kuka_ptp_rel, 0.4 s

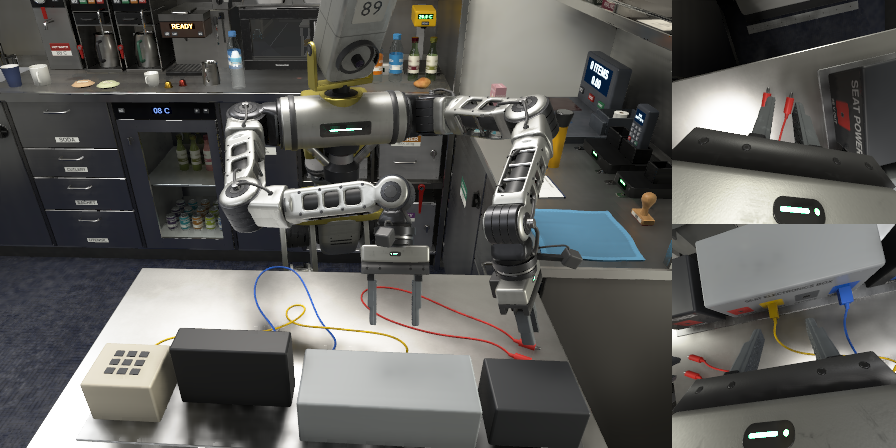R joints 79 4 -73 77 -139 96 -105, 575 10 102, 56 -10 -83, -19 -98 -1, 59. L joints 107 25 -123 68 94 -73 94, 600 246 61, 20 27 -94, 80 -60 0, 26. Torso joints 389. Base. Camera 1204 -165 676, -85 11 -52, 13 99 -1

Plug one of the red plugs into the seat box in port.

R: PTP_REL {A1 11.80, A2 10.69, A3 -4.60, A4 18.83, A5 15.85, A6 5.70, A7 10.28}
R: GRIP(59.7)
L: PTP_REL {A1 -1.05, A2 -2.60, A3 0.09, A4 -3.49, A5 0.71, A6 -0.40, A7 -0.26}
SET_torso({t1 -1.3})
